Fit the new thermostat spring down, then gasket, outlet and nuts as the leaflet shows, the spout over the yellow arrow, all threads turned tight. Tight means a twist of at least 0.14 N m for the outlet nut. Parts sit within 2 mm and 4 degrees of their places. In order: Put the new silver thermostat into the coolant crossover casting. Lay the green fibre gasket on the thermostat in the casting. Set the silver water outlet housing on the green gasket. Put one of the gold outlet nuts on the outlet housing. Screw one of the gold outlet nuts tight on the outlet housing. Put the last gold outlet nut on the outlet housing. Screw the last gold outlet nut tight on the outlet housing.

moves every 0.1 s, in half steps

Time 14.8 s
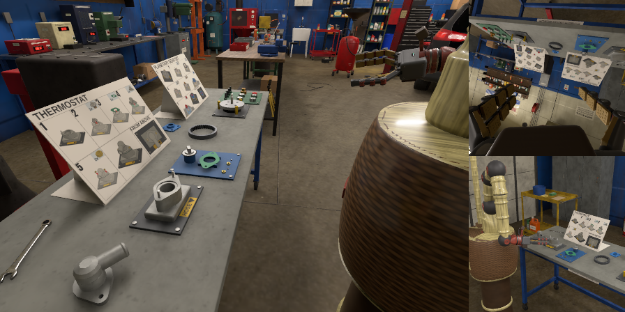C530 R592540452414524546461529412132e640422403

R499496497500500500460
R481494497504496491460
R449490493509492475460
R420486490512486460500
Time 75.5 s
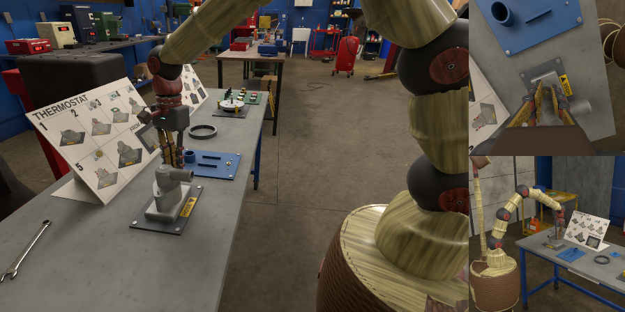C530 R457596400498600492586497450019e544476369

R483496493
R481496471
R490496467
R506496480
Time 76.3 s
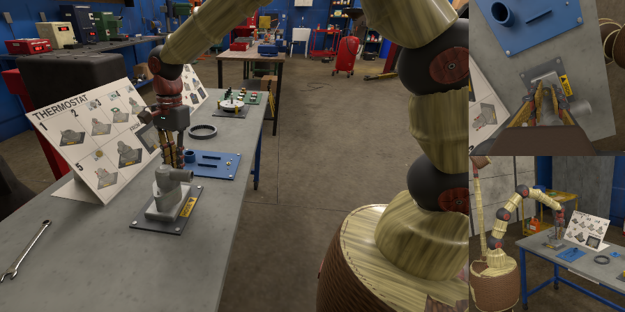C530 R457596400498600492586497450019e544476369

R481496492
R481498471
R492496468
R509496482
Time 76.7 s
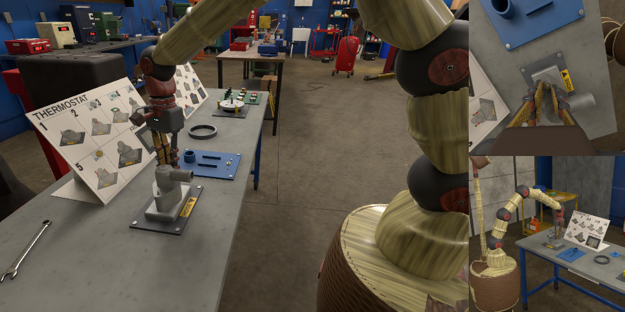C530 R454596396499600492586497450019e542477368

R523498508
R526498529
R515498532
R496498521
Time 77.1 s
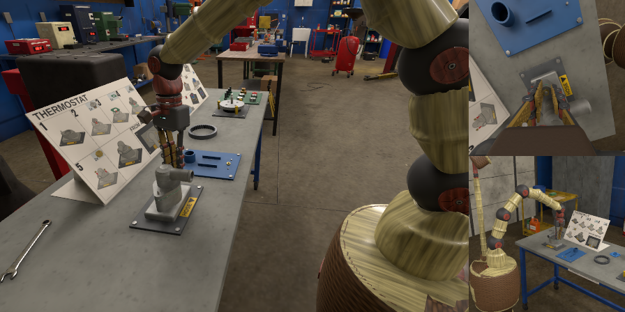C530 R457596399498600492586497450019e544476369

R481498492
R478496471
R490496467
R508496481
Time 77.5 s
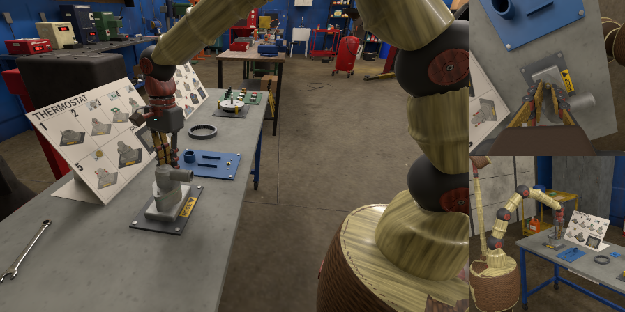C530 R454596396499600492586497450019e542477368

R523496508
R527498528
R514498533
R497498519
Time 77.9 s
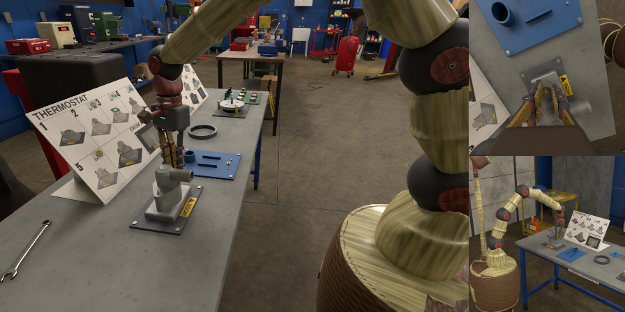C530 R457596400498600492586497450019e544476369

R481496492
R479496470
R492496468
R508496484
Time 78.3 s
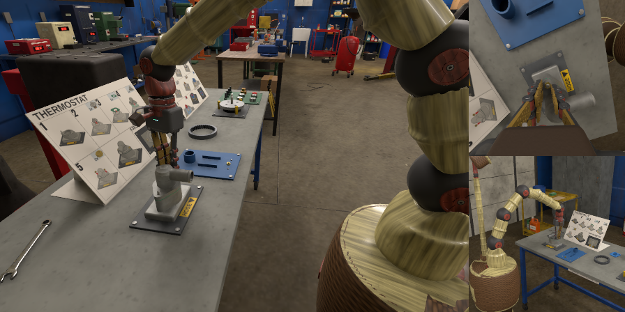C530 R454596396499600492586497450019e542477368

R525496509
R527498528
R513498530
R496498521
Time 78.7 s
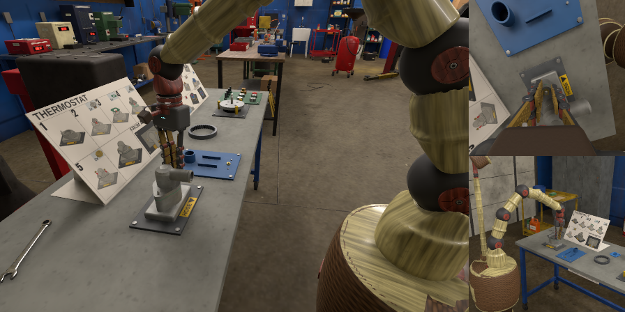C530 R457596399498600492586498450019e544476369

R483498493
R480496472
R491496477
R506496494
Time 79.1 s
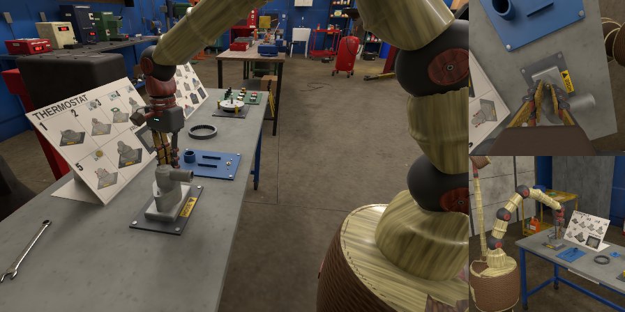C530 R454596396499600492586497450019e542478368

R513496506
hold
hold
hold
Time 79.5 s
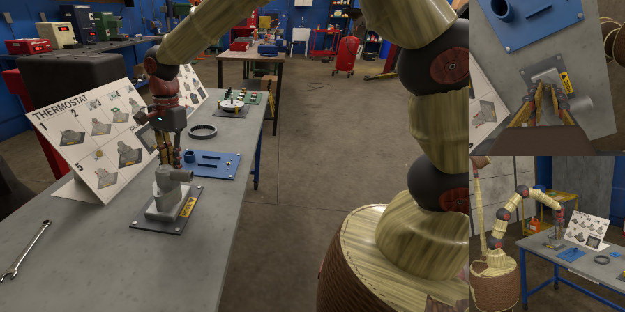C530 R456596397498600492586497450019e543477368

R508498510
R511498519
R507496522
R496496509
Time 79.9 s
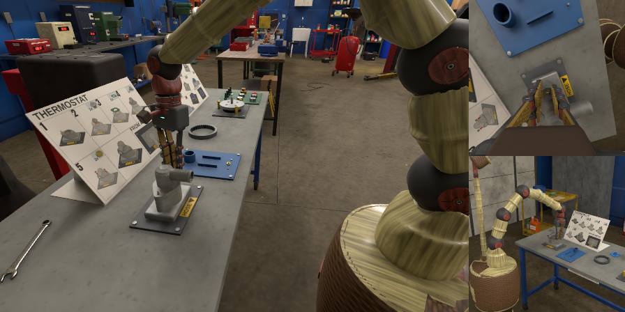C530 R456596400498600492586497450019e544477369

R487496487
R482498469
R492496468
R508496481
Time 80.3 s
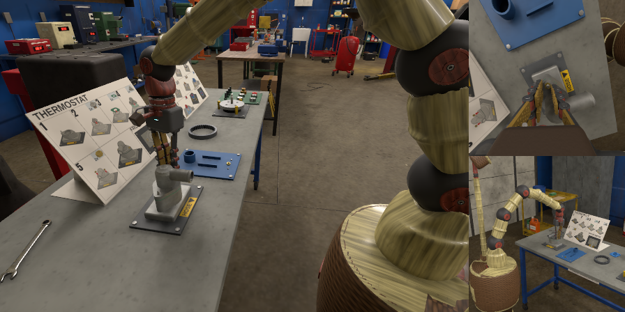C530 R454596396499600492586497450019e542478368

R523496508
R527498528
R514498533
R497500519
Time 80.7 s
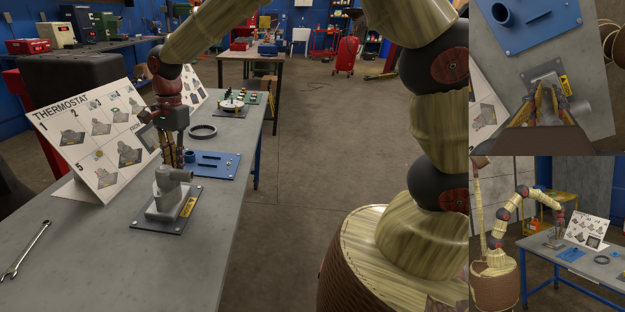C530 R457596400499600492586497450019e544477369

R481498492
R480496472
R491496477
R506496494
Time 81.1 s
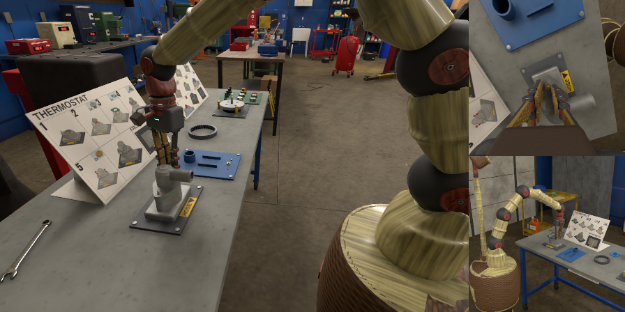C530 R454596397499600492586497450019e542478368

R514496504
R513496506
hold
hold
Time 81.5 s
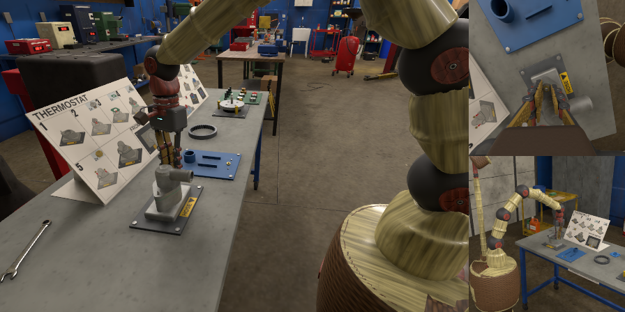C530 R456596397498600492586497450019e543477368

R505498511
R508498520
R506496521
R499496509
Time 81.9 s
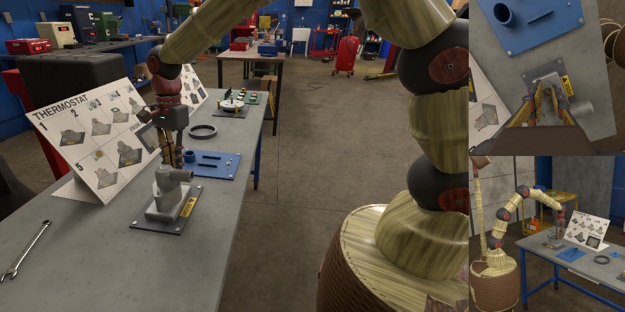C530 R456596400498600491586497450019e543477370

R487496487
R482496469
R492496468
R509496482
